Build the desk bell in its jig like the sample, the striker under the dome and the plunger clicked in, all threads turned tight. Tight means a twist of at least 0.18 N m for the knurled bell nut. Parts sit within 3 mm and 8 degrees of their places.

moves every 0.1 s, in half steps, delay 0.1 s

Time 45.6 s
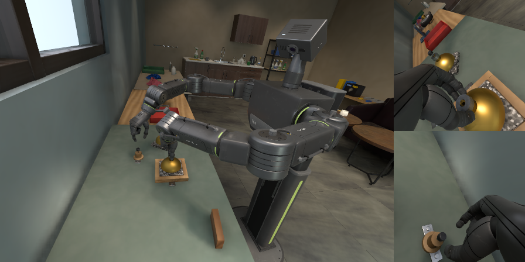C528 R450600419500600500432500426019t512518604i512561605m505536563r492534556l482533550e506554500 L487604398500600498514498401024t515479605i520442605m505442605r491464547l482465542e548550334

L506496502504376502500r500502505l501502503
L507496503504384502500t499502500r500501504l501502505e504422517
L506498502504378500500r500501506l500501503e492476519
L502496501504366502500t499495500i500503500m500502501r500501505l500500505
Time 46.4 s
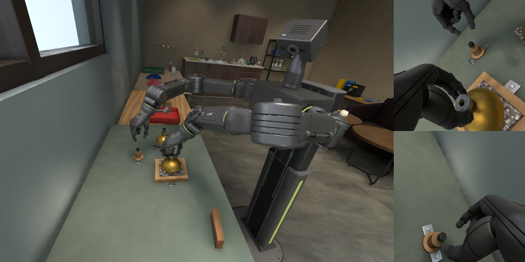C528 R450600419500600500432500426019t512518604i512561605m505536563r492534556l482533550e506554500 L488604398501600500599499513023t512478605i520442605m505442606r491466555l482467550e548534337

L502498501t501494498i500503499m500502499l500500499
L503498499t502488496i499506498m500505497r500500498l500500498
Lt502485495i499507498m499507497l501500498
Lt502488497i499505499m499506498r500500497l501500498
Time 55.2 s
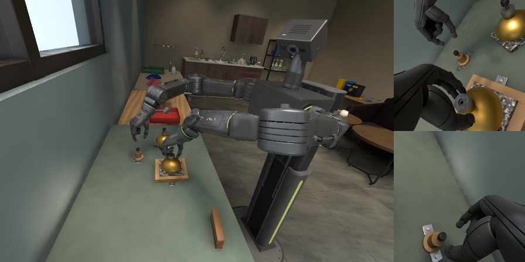C528 R451600419500600500432500426019t512518604i512561605m505536563r492534556l482533550e506554500 L488605398502600500599498484028t513481604i520440605m505440605r492467554l482467549e551535333

L499494502498418504500t500496500i500504500m500505500
L502496501498460504500t500496500i500499500m500505500
Lt500499500i499500500m500501500
L503500497t501493498i499502499m500503498r500500499l500500499
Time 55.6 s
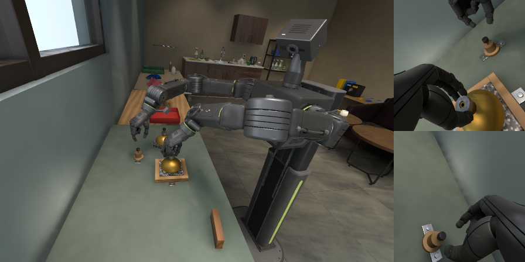C528 R450600419500600500432500426019t512518604i512561605m505536563r492534556l482533550e506554500 L487604399500600500596500529022t512478605i520443605m505443606r492466555l482467550e545534342

Lt502487496i499506499m500506497r500500497l501500498
L503500499500508500500t502486496i499506499m500507497
L503498499500546500500t501486496i499506499m500508497l501500498e518496473
L503500499501590498500r500500498l501500498
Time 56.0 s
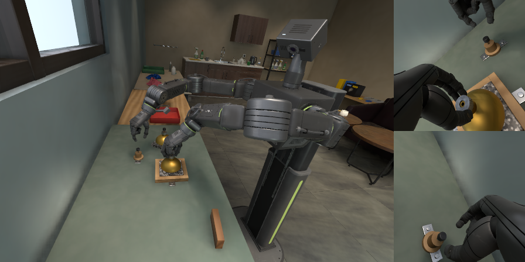C528 R451600419500600500432500426019t512518604i512561605m505536563r492534556l482533550e506554500 L487604398500600500596500528020t513476604i519444605m506443605r492466553l483467548e545534342

L503500499501624498500r500500498
L503500497500638500500r500500498l500500498e538500444
L503498499501636503500
L501498498503628503500i500507498r500500498l500500498
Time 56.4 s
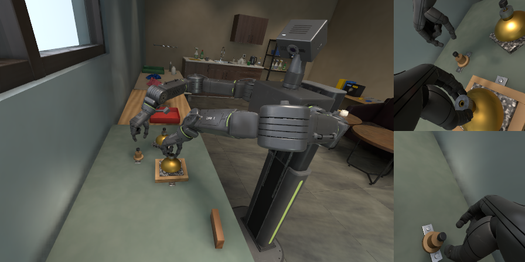C528 R450600419500600500432500426019t512518604i512561605m505536563r492534556l482533550e506554500 L488604398502600499593498463019t514476604i519444605m506443605r492466551l483467546e551534334

L498498499503624503500e500584478
L500498500504628502500
L500498500504636500500t499487496r500499498l500499499
L502498501504644500500
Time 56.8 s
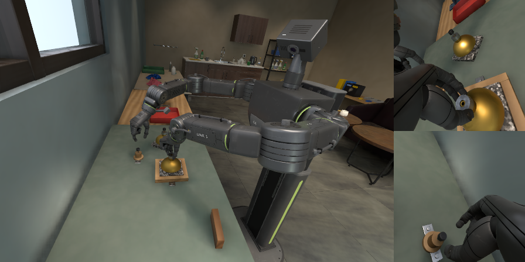C528 R451600419500600500432500426019t512518604i512561605m505536563r492534556l482533550e506554500 L487604398500600497547498412019t515476604i520444605m506444605r492467549l482467544e552542330

L504498502506630500500t499492498i499503499m499504499r500500499e451560573
L504498502506590500500t500499500i500501500m500501500r500501501l500501501
L504498502504528500500t500501500i500499500m500499500
L504498502501456498500t499502500i500499500m501498500e518488473
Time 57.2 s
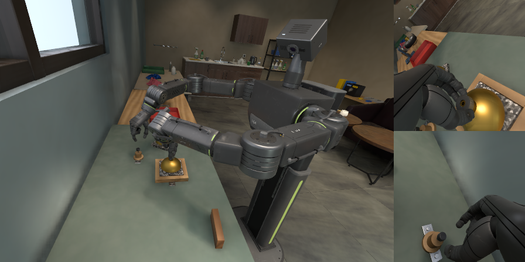C528 R450600419500600500432500426019t512518604i512561605m505536563r492534556l482533550e506554500 L487604398499600500484500401021t515477604i520444605m505444605r492467549l482467544e546554338

L504498500498402499500t499502500i500498500m500497500
L504498500498370499500t499502500i500497500m500497500e545434438
L504498500502364501500t500503500i500496500m500497500
L506496502504370502500
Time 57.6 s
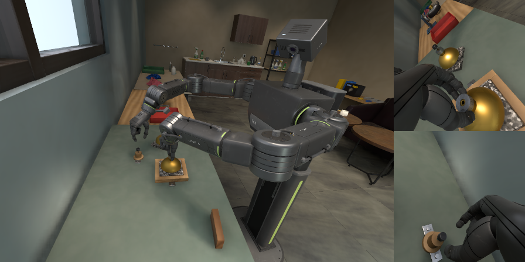C528 R451600419500600500432500426019t512518604i512561605m505536563r492534556l482533550e506554500 L487605398500600497534497406026t514480604i520441605m506441605r492467549l482467545e550549332

L507496503504378502500t499503500m500498500r500500503l500500501e508418507
L507498505504376502500e498468510
L503496503504366502500t498498500m499501500r499499506l500500505e483504521
L497494501502356505500t499495500i500504500m499505500
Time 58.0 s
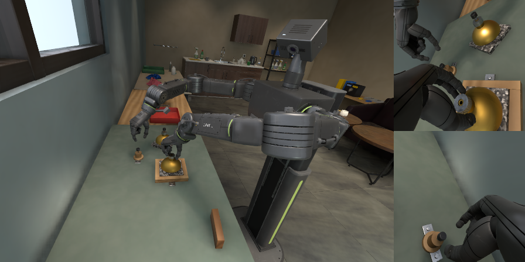C528 R451600419500600500432500426019t512518604i512561605m505536563r492534556l482533550e506554500 L488605398502600498587497450032t514483604i520439605m506438605r492467552l482467546e552536331

L496494500502352505500e453506567
L497494501500382506500t500495500i500504500m500505500r500500501e457496569
L499494502498428504500t500496500i500504500m500499500
L502496501t500501500i500504500
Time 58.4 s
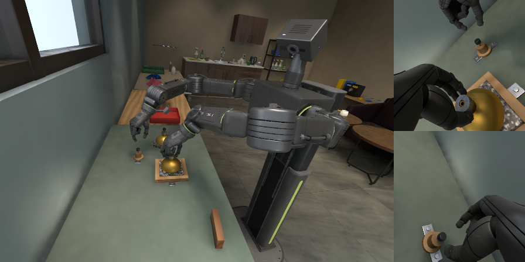C528 R450600419500600500432500426019t512518604i512561605m505536563r492534556l482533550e506554500 L487604398500600501598499522022t513478605i520443605m505443605r491466556l482467550e547537338

Lt500499500i500502500m500501500
Lt501494498i499501499m500504499r500500499
Lt501491498i499501499m500505499r500500497l501500498
L503500499500512500500
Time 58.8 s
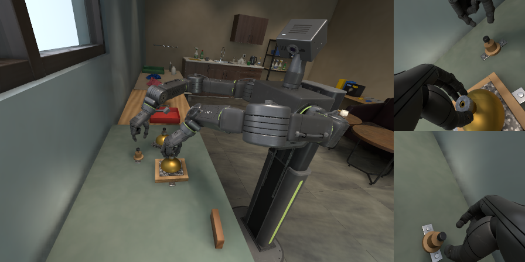C528 R450600419500600500432500426019t512518604i512561605m505536563r492534556l482533550e506554500 L487604398500600500596500529021t512478604i520444605m505443605r492466555l482467550e545536341

L503498499500554500500t501491498i499503500m500504499e520498467
L503500499500598500500t501490498i499504500r500500498l501500498
L503500497500628500500i499504499m500505498r500500498e544498436
L503500497502640501500t500489497i500504499r500500498l500500498
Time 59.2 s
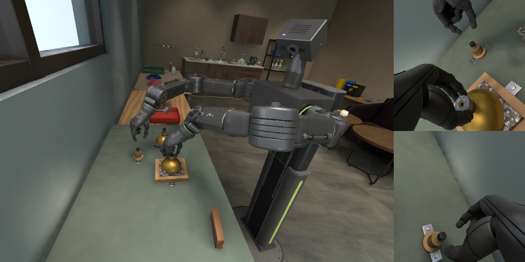C528 R451600419500600500432500426019t512518604i512561605m505536563r492534556l482533550e506554500 L488604398501600499600499498020t513477604i520444605m505444605r492466552l483467547e547536337

L503498499502634501500t500488496i500505498m500506498r500500498l500500498
L500498500503626503500t499488496i499507498m500508498r500500498
L498498499503624503500r500500498l500499498
L498498499504630502500r500499498
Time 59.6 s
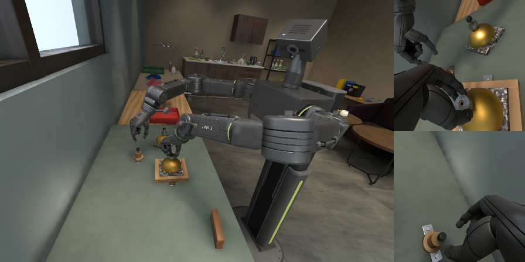C528 R450600419500600500432500426019t512518604i512561605m505536563r492534556l482533550e506554500 L488605398501600498572498431019t513476604i520445605m505444605r492467550l482467545e552538330

L500498500504638502500t499487496m500506498
L502498501504644500500e451574566
L503498503506622500500t499494498i500503499m500503499
L503496503504582500500t500501500i500501500m501500500r500501501
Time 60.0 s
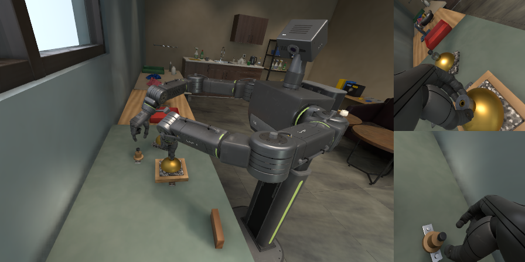C528 R451600419500600500432500426019t512518604i512561605m505536563r492534556l482533550e506554500 L487605398500600498505498400019t514476604i520444605m505445605r492466548l482466544e549551333

L504498502503514499500i500499500m500499500
L504498500498444499500t499501500i500498500m500498500e521482465
L504498500498392499500t499501500i500497500m500497500
L504498500500366500500t499502500i500496500m500496500
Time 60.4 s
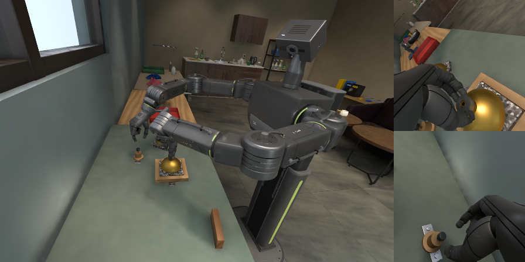C528 R450601419500600500432500426019t512518604i512561605m505536563r492534556l482533550e506554500 L487605398500600499500499400023t514479604i520443605m505443605r492467549l482466544e546554337

L504496500502364501500t500503500i500496500m500496500e534406464
L506496502504372502500t500503500i500498500m500497500r500500501l500500501
L506496502504380502500t499503500i500499500m500498500r500500502l500501503e504422510
L507498503504378502500r500499504l500501502
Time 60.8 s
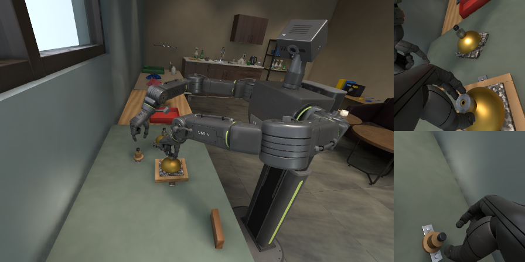C528 R451600419500600500432500426019t512518604i512561605m505536563r492534556l482533550e506554500 L487605398501600498568498427030t514482604i520439605m505439605r492467550l482466544e552540330

L504498502503368503500t499498500i500501500m500501500r500499505l500501505
L499496502502358505500t499495500i500504500m500504500
L496494500500356504500e453498572
L497494501500388504500t500496500i500504500m500505500r500500501e459492569
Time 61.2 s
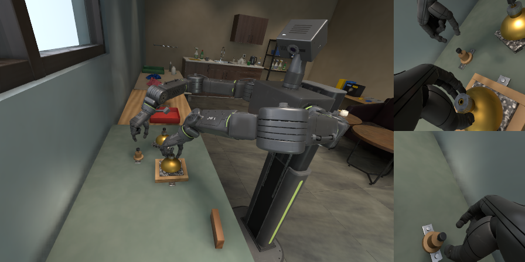C528 R451600419500600500432500426019t512518604i512561605m505536563r492534556l482533550e506554500 L488605398502600500600498491026t513480604i520441605m505441605r492466555l482468549e550535334

L500496500498432504500t500496500i500502500m500505500
Lt500501500i500498500
Lt500497499i500501500m500501499
Lt501491498i499504499m500504498r500500498l500499499
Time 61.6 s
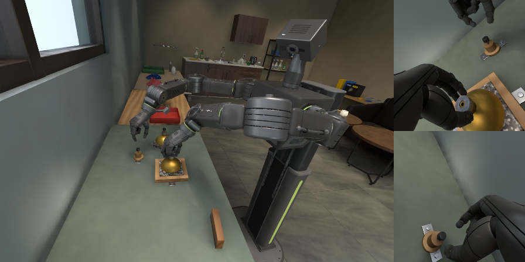C528 R450600419500600500432500426019t512518604i512561605m505536563r492534556l482533550e506554500 L487604398500600500596500529023t512479605i520442605m505443606r492466555l482468550e545534342

Lt501489497l501500498
L502498501500516500500r500500497l501499498
L502498501500558500500i500504500m500505499l501499498
L503498499500602500500i500504499r500500498l501500498e534504443
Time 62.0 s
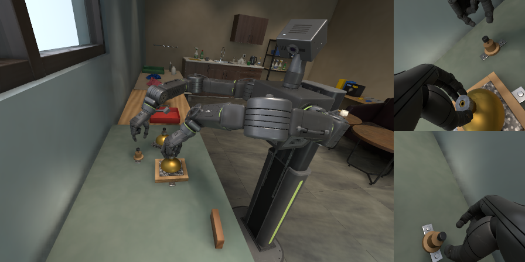C528 R450600419500600500432500426019t512518604i512561605m505536563r492534556l482533550e506554500 L487604398500600500597500526020t513477604i520444605m505444605r492466553l482467548e545534342

L503500499501632498500r500500498l500500498
L503500497500640500500t500490498m500505498r500500498l500500498
L503498499502632501500t500489498i499505499m500506498r500500498l500500498
L500496500503622503500t500488497i499507499m500508497r500500498
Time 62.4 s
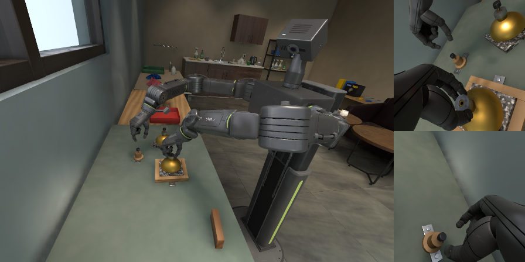C528 R450600419500600500432500426019t512518604i512561605m505536563r492534556l482533550e506554500 L488605398502600498591498458020t513476604i520443605m505443605r492466551l482467546e551534333

L500498500503622503500r500500498l500500498e499594480
L500498500504632502500i499507498
L500498500504642500500t500486496i499506498r499499498l500499499
L502498501505646498500t500488497i499505499m500506498e450574570
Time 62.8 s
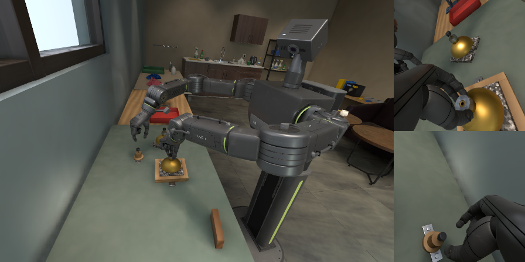C528 R451600419500600500432500426019t512518604i512561605m505536563r492534556l482533550e506554500 L487605398500600497542497409019t514477604i520444605m505444605r492466548l482467544e552544330

L504498502507620499500t499495498i500503499m500503499r500499500
L503496503506578500500t499501500i500501500m500499500r501501501l500501500
L504498502502506501500t499501500i500499500e495500507
L504498502499436502500t499501500i500498500m500498500e523474460
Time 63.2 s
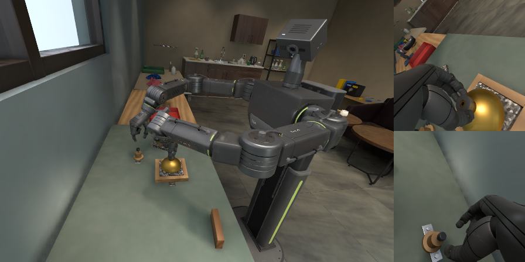C528 R450601419500600500432500426019t512518604i512561605m505536563r492534556l482533550e506554500 L487605398500600501483501402022t514478604i520444605m505444605r492466548l482466543e545554339

L504498500498388499500t499501500i500497500m500497500
L504498500500366500500t500503500i500496500m500496500
L504498500502366501500t500504500i500496500m500496500r499500503l500500502
L506496502504374502500t499504500l500501503
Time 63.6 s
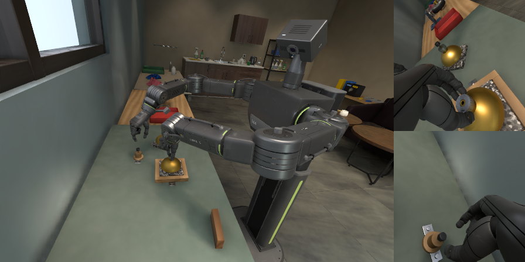C528 R451600419500600500432500426019t512518604i512561605m505536563r492534556l482533550e506554500 L487605398500600498540498408028t514480604i520440605m505440605r493466549l482467543e550548332

L507496503504382502500r500501503l500500505e505418513
L507498503504378502500r500499503e493470517
L503498503503368503500t500497500i500502500m500502500r500500504l500500504
L497496501502356505500t500494500i500505500m500505500
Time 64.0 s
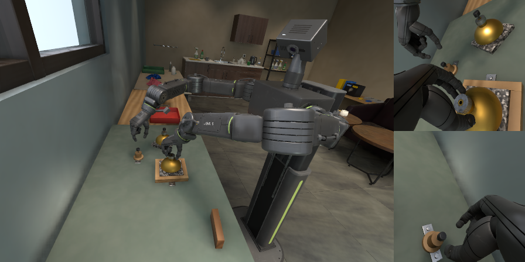C528 R451600419500600500432500426019t512518604i512561605m505536563r492534556l482533550e506554500 L488605398502600499589497454032t513483604i520438605m505438605r492466553l482467548e552534332

L496494500500354504500e453500572
L497492501500390504500t500495500i500505500m500505500
L499494502498436504500t500496500i499505500m500499500
Lt500499500i499501500m500501500
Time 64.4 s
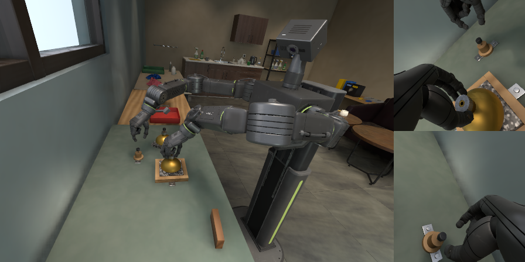C528 R450601419500600500432500426019t512518604i512561605m505536563r492534556l482533550e506554500 L487605398501600501597499523022t512478605i520443605m505443605r492467555l482468550e546535340

Lt501493498i499502499m500503499r500499499l501499499
L503498497t502489497i499503499m500505499r500500497l501500498
Lt501491498
R499508497i500499500 L503498499500520500500t501490497i500504499r500500498l501500498
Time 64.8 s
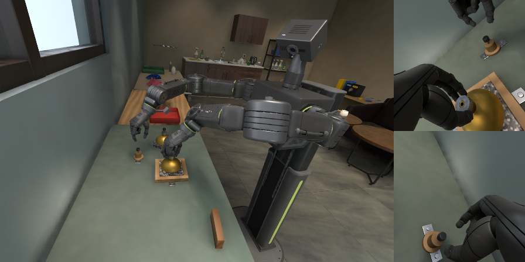C528 R450600419500600500432500426019t512518604i512561605m505536563r492534556l482533550e506554500 L487604398500600500596500530021t513477604i520444605m505444605r492466554l482467549e545535342

R494524493t501505499i501495499m500500499r500500499l500500499 L503498499500562500500t501489497i500505498m500505498r500500498l501500498e521498463
R492542488t500501500i500499500m499500500r500500499 L503500497500606500500i500505499r500500498
R489554485t500502500i500498500m499500500 L503500497501632498500r500500498l500500498e540498441
R490554487t500505499i500494499m500500499r500500499l501500499 L503500497502640501500t500488497i499505499m500506498r500500498l500500498
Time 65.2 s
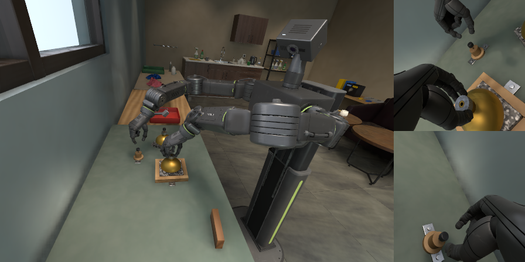C528 R449605418500600500432500426015t513520604i513559605m505536562r492534555l482533550e506555498 L488605398501600499600499494019t513477604i520445605m505444605r492467551l483467547e548534338

R494546493t500502500i500497500m501500500r500500501l501500500 L501498498502632501500t500487496i499507498m500507498r500500498
R499536497t500503501i500497501r500500501 L500498500503626503500m500508498r500500498l500500498
R503524499i500498501m500500501l500500501 L500498500503626503500t499487496
R503514499t500502501i500496500 L500498500504632502500r500499499l500499499
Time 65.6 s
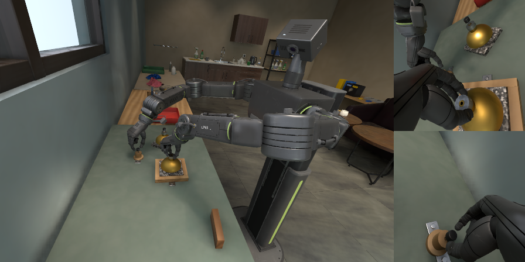C528 R448612416500600500432500426011t513522604i513556606m506536562r492534555l483533550e506559496 L488605398501600498570498428019t514476604i521445605m505444605r492467549l482467545e552536331

Rt500504500i500494500 L500498500504638500500
Rt500505500i500494500 L502498501505642498500t499488497i498506499m500505498
Rt500505500i501495500 L503498503507614499500t499495499i499503499m500502499
Rt500503499 L505498504505572498500t500501500i500501500m500499500r500501500l500501500
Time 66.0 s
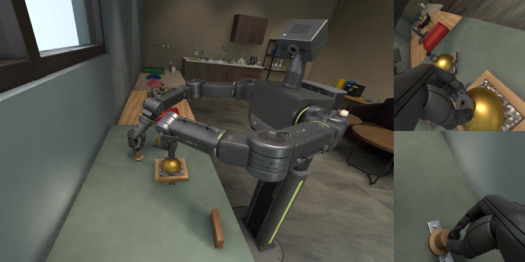C528 R448614416500600500432500426006t513525605i513551606m505536562r492534556l482533550e506560495 L487605398499600498501498400019t515476604i521444605m505444605r492466548l482466544e548552334

Rt501508497i502491496m500500499r500500498l500500499 L504498502503498499500t499501500i500499500e497500503
Rt501514495i502486494m500500497l500500498 L504498502500432500500t499502500i500498500m500498500e526476457
Rt501515495i502485494r500500497l501500498 L504498500500384500500t499502500i500497500m500497500
Rt502515495i502486495m500500497l501500498 L504498500500364500500t500504500i500496500m500495500r500500501
